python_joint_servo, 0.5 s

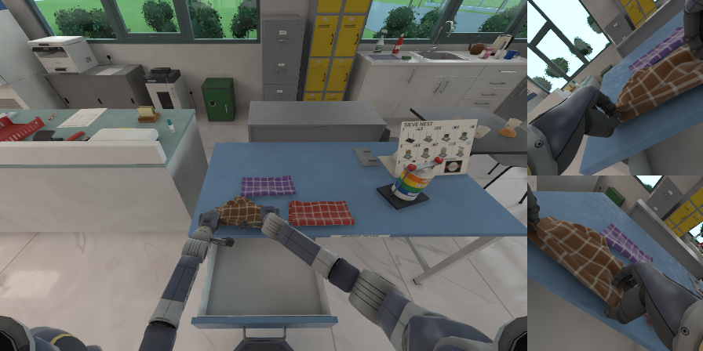R joints 9 33 -65 62 -4 -49 58, 570 -5 828, 9 4 -99, 99 6 10, 42, tips 15 19 124, 21 75 125, 4 76 125, -13 76 122, -28 78 109. L joints 42 7 -47 72 -7 -16 13, 574 201 828, 42 0 -91, -91 0 -42, 0, tips 20 -50 119, 18 -62 126, 5 -57 125, -12 -53 122, -27 -55 109. Torso joints 697. Base. Head 0 44. Camera 116 1 1562, 72 0 -70, 0 -100 0
right.servo_j([0.163, 0.582, -1.129, 1.083, -0.069, -0.859, 1.006])
right.gripper.move(0.042)
right.move_thumb(0.015, 0.019, 0.124)
right.move_index(0.021, 0.075, 0.125)
right.move_middle(0.004, 0.076, 0.125)
right.move_ring(-0.013, 0.076, 0.122)
right.move_little(-0.028, 0.078, 0.109)
left.servo_j([0.739, 0.119, -0.823, 1.262, -0.114, -0.271, 0.225])
left.gripper.move(0.000)
left.move_thumb(0.020, -0.050, 0.119)
left.move_index(0.018, -0.062, 0.126)
left.move_middle(0.005, -0.057, 0.125)
left.move_ring(-0.012, -0.053, 0.122)
left.move_little(-0.027, -0.055, 0.109)
torso.move(0.697)
base.move(0.000, 0.000, 0.000)
head.move(0.001, 0.769)

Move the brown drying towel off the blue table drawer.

right.servo_j([0.150, 0.599, -1.125, 1.047, -0.017, -0.842, 0.971])
right.gripper.move(0.035)
right.move_thumb(0.015, 0.024, 0.124)
right.move_index(0.021, 0.072, 0.125)
right.move_middle(0.004, 0.072, 0.125)
right.move_ring(-0.013, 0.071, 0.122)
right.move_little(-0.028, 0.072, 0.109)
left.servo_j([0.739, 0.118, -0.824, 1.263, -0.114, -0.271, 0.225])
left.move_thumb(0.020, -0.072, 0.106)
left.move_index(0.020, -0.037, 0.116)
left.move_middle(0.005, -0.048, 0.120)
